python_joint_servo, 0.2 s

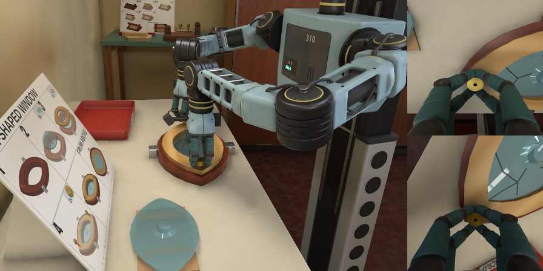R joints 40 69 -48 132 74 -96 23, 356 -250 59, 0 0 -100, 84 55 0, 0, tips 19 -8 131, 19 9 131, -19 8 130, -19 -6 131. L joints 76 25 -86 106 -102 92 -21, 406 33 58, 0 0 -100, -19 -98 0, 0, tips 19 7 131, 19 -7 131, -19 -8 131, -19 7 130. Torso joints 666. Base. Camera 686 822 493, -31 -86 -40, -94 33 3
right.servo_j([0.699, 1.203, -0.843, 2.304, 1.290, -1.678, 0.395])
right.gripper.move(0.000)
right.move_thumb(0.019, -0.008, 0.131)
right.move_index(0.019, 0.009, 0.131)
right.move_middle(-0.019, 0.008, 0.130)
right.move_ring(-0.019, -0.006, 0.131)
left.servo_j([1.334, 0.441, -1.494, 1.846, -1.782, 1.607, -0.370])
left.gripper.move(0.000)
left.move_thumb(0.019, 0.007, 0.131)
left.move_index(0.019, -0.007, 0.131)
left.move_middle(-0.019, -0.008, 0.131)
left.move_ring(-0.019, 0.007, 0.130)
torso.move(0.666)
base.move(0.000, 0.000, 0.000)

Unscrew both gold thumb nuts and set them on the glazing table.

right.servo_j([0.727, 1.206, -0.871, 2.304, 1.296, -1.672, -0.209])
right.move_thumb(0.019, -0.006, 0.129)
right.move_index(0.019, 0.003, 0.128)
right.move_middle(-0.019, 0.005, 0.129)
right.move_ring(-0.019, -0.001, 0.129)
left.servo_j([1.301, 0.440, -1.460, 1.851, -1.812, 1.635, 0.229])
left.move_thumb(0.019, 0.005, 0.130)
left.move_index(0.019, -0.003, 0.128)
left.move_middle(-0.019, -0.006, 0.130)
left.move_ring(-0.019, 0.005, 0.129)
